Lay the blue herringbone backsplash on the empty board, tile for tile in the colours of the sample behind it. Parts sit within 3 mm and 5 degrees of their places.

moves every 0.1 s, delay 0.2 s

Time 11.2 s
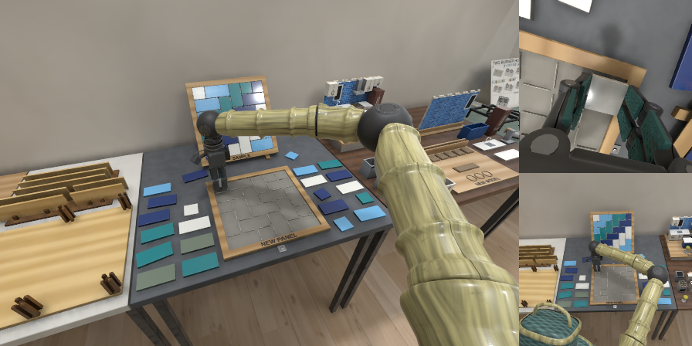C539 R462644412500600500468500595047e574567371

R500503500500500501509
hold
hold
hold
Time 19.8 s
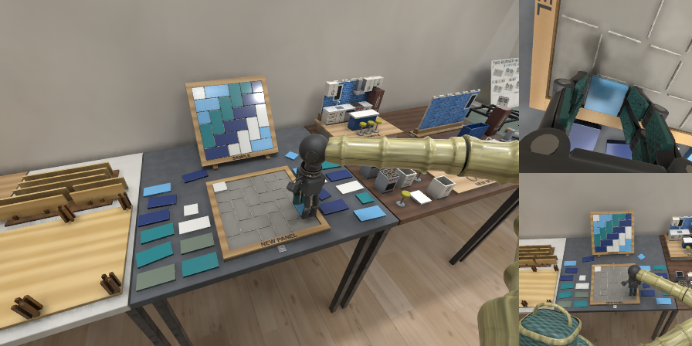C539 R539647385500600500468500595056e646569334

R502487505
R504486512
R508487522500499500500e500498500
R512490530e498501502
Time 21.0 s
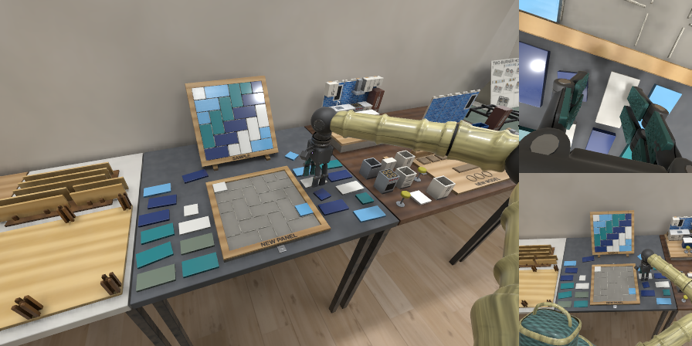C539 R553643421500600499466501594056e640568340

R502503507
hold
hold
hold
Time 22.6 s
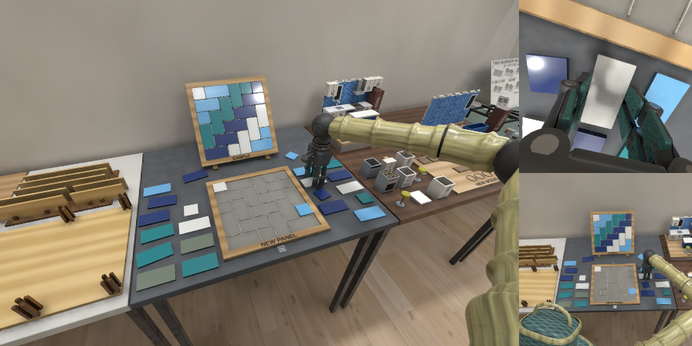C539 R554650426500600500466500594048e638570342

hold
R499494499500502500490
R499487499500506500500e502499498
R498482498500512500500
R497480497500516500500
R494481495500518500500
R492485492500519500500
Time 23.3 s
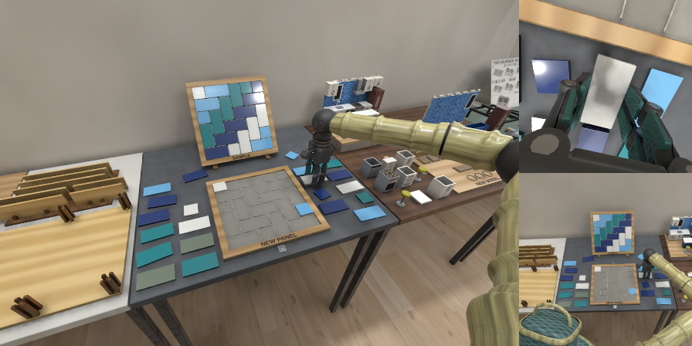C539 R554644425500600500478500598047e639568341

R490491490500520500500e500499500
R488496488500520500500
R488500488500519500500
R488499488500519500500
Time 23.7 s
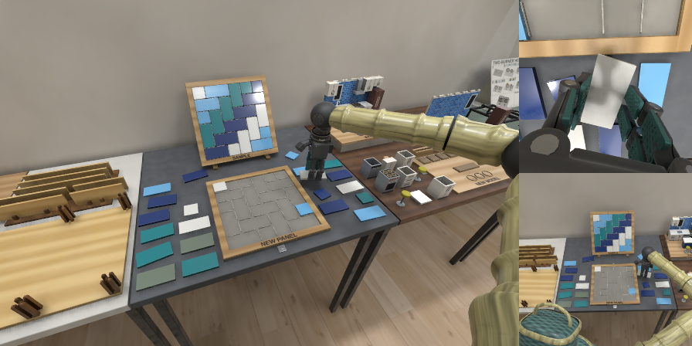C539 R551639422500600500508500600047e639566341

R488499488500519500500
R488500488499519500500
R488500488499519500500e499501501
R488499488500519500500e499502501
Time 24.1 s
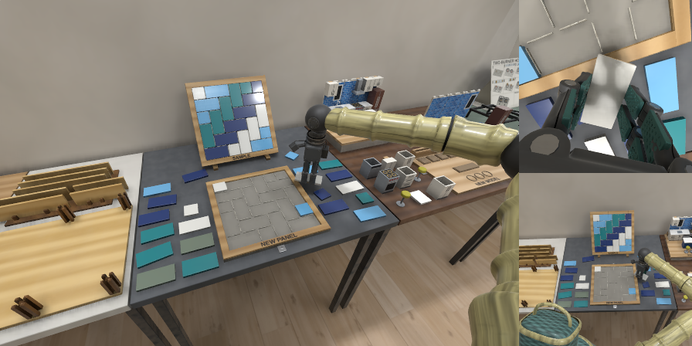C539 R546640416501600500536499593047e638565341

R488500488500519500500
R488501488500519500500
R487502488500519500500
R488503489500519500500
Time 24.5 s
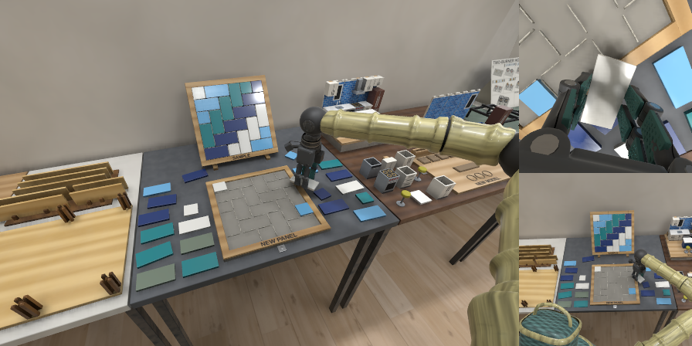C539 R541640411501600500561500579047e638565342

R489503489500519501500e498503502
R489504489500519501500e498504502
R490504490500519500500e498502502
R491503491500518500500
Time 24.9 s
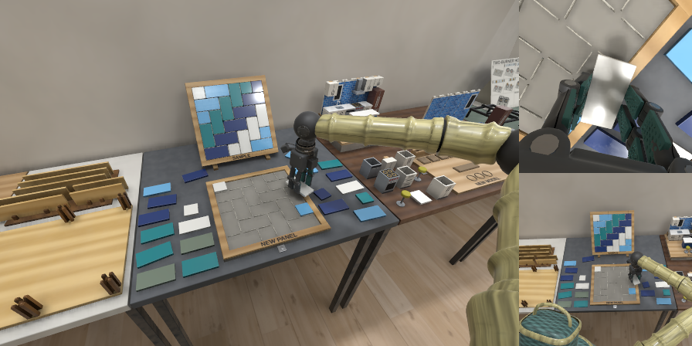C539 R536641406500600500581500558047e637565343

R494501493500516500500
R496501496499512500500
R498500498499507500500
R499500499500502500500
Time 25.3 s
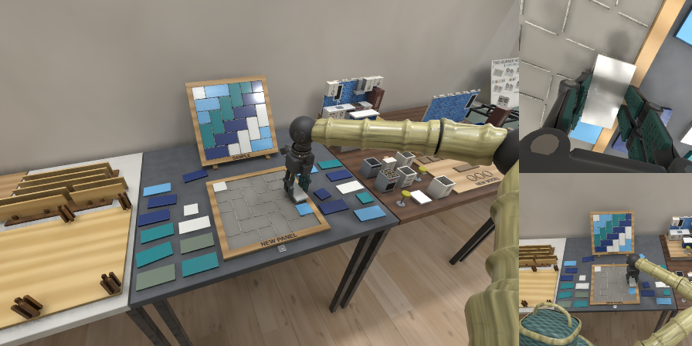C539 R533643403501600500593499536047e636564344

hold
hold
R499503499
R499508499
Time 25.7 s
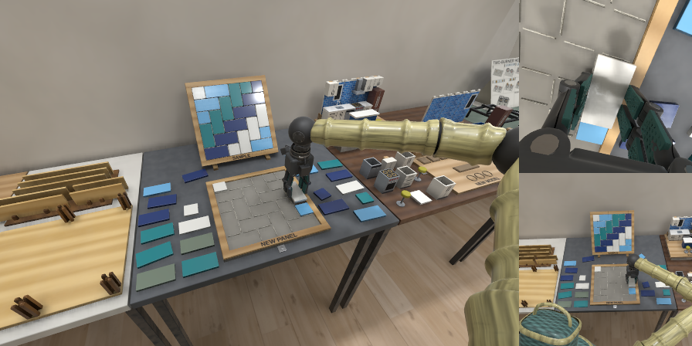C539 R533643403500600500595500533047e636564344

R500508499
R500506499500501500510
R500503499500501500508
hold
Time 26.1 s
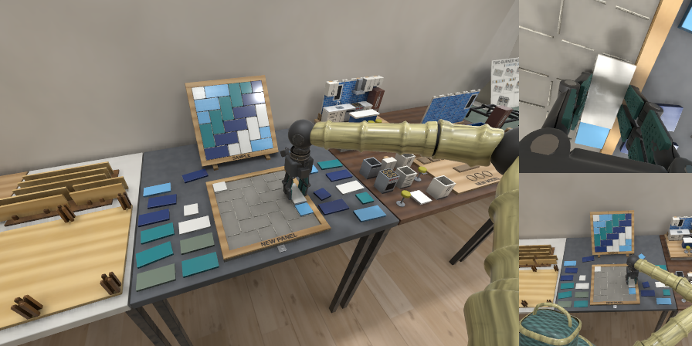C539 R533646403500600500595500533047e635565344

hold
hold
hold
R499495500500497499500e499502501
R500491500500493499500
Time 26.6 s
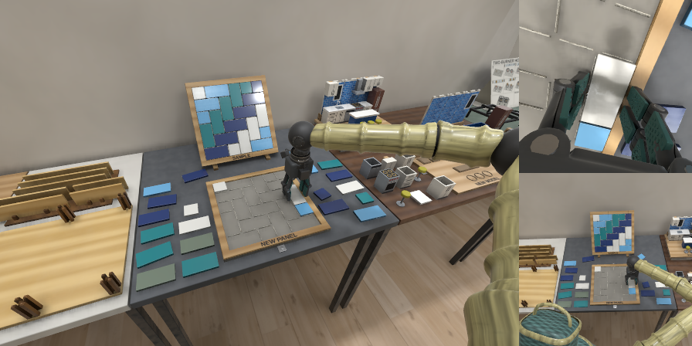C539 R533646403500600500595500532056e635565344

R502488502500488500500
R506486504500484500500
R512487507500482500500
R517490511500481500500
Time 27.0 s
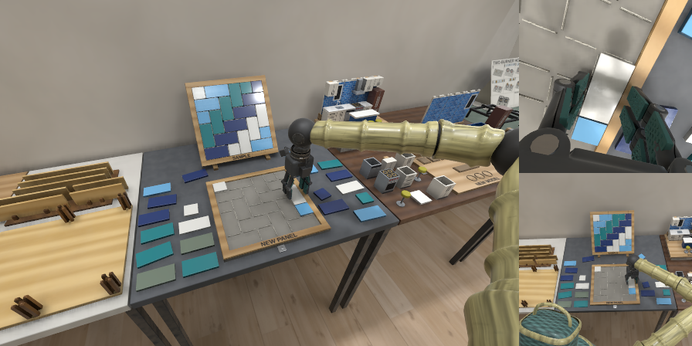C539 R533642403501600500590499544056e636564343

R521494514500481500500e510503492
R524498515500481500500e510505492
R526500516500481500500e510505492
R526499517500481500500
